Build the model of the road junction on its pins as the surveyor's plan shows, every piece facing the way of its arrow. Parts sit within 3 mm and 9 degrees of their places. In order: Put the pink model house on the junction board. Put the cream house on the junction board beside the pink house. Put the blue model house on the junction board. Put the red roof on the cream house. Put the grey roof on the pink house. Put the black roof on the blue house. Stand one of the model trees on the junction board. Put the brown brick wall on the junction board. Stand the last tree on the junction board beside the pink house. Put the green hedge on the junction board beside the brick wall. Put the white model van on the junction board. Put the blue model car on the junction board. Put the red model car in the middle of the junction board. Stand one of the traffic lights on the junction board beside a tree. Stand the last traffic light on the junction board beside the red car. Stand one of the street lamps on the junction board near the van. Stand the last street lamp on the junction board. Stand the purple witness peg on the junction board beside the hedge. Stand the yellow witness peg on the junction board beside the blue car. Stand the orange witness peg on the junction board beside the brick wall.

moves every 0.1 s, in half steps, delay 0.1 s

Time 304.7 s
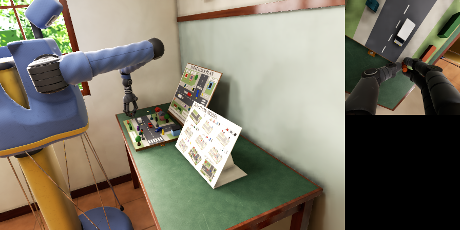C524 R402668636497600499437497423001t500487676i515512678m485510678e467540562

hold
R500500498
hold
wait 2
R498500500
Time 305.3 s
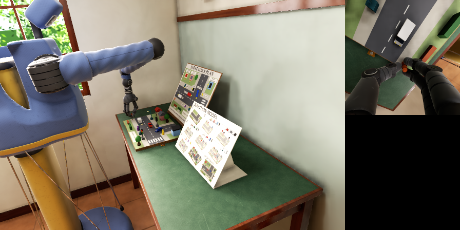C524 R402668636497600499437497423001t500487676i515512678m485510678e467540561

R498506500498498500500
R500510500
R500510500498500500500
R498510500
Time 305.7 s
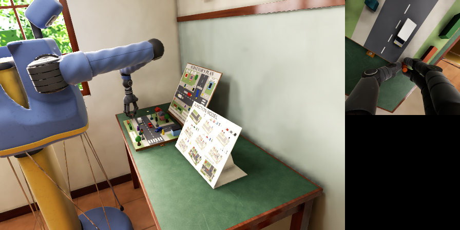C524 R403670636498600498437497422001t500487676i515512678m485510678e466540562

R498508500
R498508500
R498506500
R498506500
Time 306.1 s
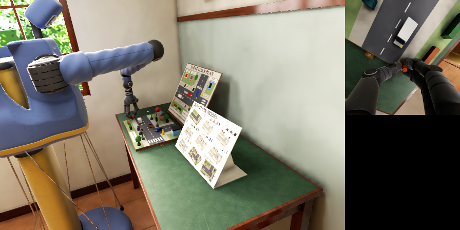C524 R403672636498600497437496422001t500487676i515512678m485510678e466542563

R498504500
R498506500
R498504500
R498504498
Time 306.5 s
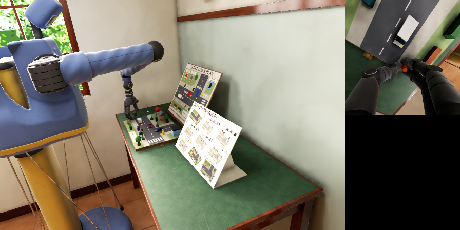C524 R403673636498600497437496422001t500487676i515512678m485510678e466543563

R498498500
hold
hold
hold
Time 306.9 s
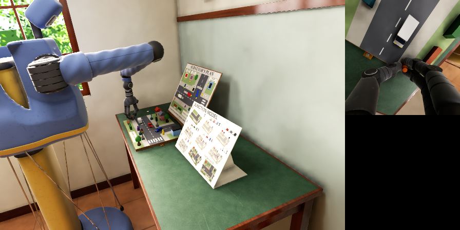C524 R403673637498600497437496422001t500487676i515512678m485510678e466543563

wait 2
R498498498
Rt500501499i500499499m500500499
Rt500495500i500505500m500506500
Rt500492500i500508500m500509500
Rt500492501i500508500m500510501
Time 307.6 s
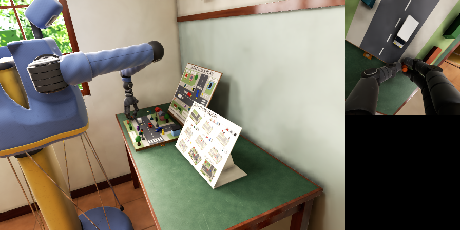C524 R403673636498600497437496422004t500486676i515513678m485512677e466543563

Rt500495500m500506500
Ri500502500m500502500
Rt500498500
R498496500
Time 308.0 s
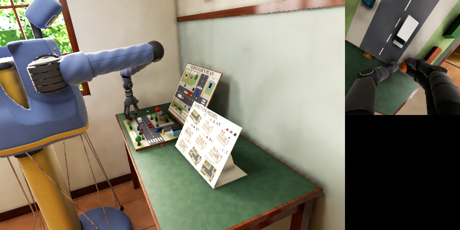C524 R403673636498600497437496422019t500479676i515520678m485520678e466543563

R498488500
R498476500
R498460500
R496448497
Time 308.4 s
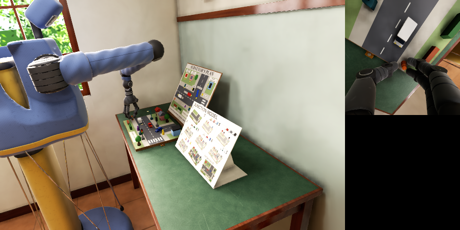C524 R403670636498600497437496422020t500478676i515520678m485520678e466542562

R495436495
R492426490t500496500i500505500m500505500
R485418483t500487500i500513500m500513500
R480414478500500498500t500481500i500519500m500519500
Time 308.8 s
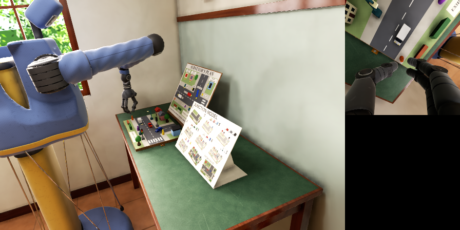C524 R401656635498600498437497422025t500475676i515523678m485523678e467534560

R475414471
R472418468500500498500m500509500e501438484
R470428466e491414486
R472436468500500500500e486414487
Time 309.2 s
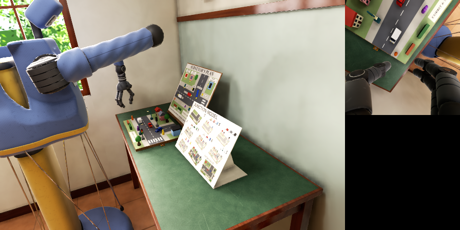C524 R396639629499600499437499422059t500458676i515540678m485540678e468522557

R473450470500500500500e493440486
R478462475500500500500e493448486
R482474478500500500500e487452491
R485484483e489460494
